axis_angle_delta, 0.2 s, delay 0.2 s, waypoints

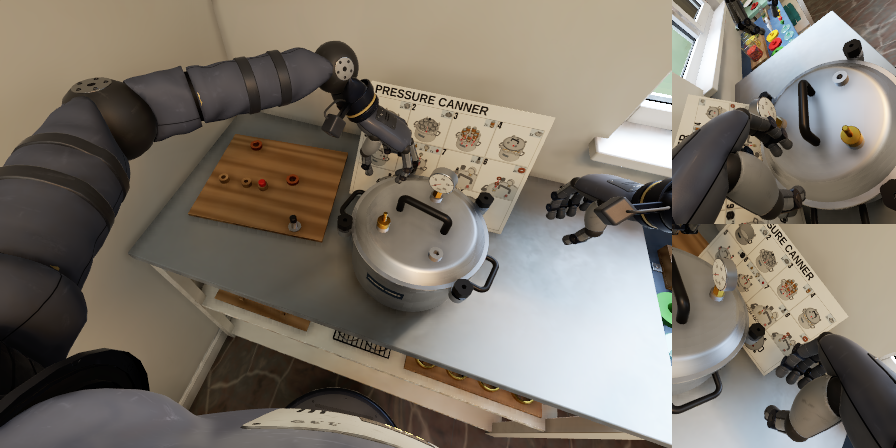R 482 -300 277, 0 0 -100, 96 27 0, 34, tips 16 22 124, 21 71 125, 4 72 125, -13 72 121, -28 74 109. L 564 6 252, 0 1 -100, 0 100 1, 43, tips 15 -18 124, 24 -76 125, 6 -75 125, -10 -40 66, -21 -39 59. Base. Head 12 57. Camera 119 14 728, 54 11 -84, 20 -98 0

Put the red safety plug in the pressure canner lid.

right position: 0.0 0.0 0.0; rotation: 0.45 -0.52 -0.72 0.3; gripper: 3.4; thumb: 0.0 0.0 0.0; index: 0.0 0.1 0.0; little: 0.0 0.0 0.0
left position: 3.8 -1.7 -1.1; rotation: -0.01 -0.02 1.00 31.4; gripper: 4.4; thumb: 0.0 0.1 0.0; index: 0.0 0.0 0.0; middle: -0.1 0.0 0.1; ring: 0.0 -0.1 -0.1; little: 0.1 0.0 -0.1
base: 0.0 0.0 0.0
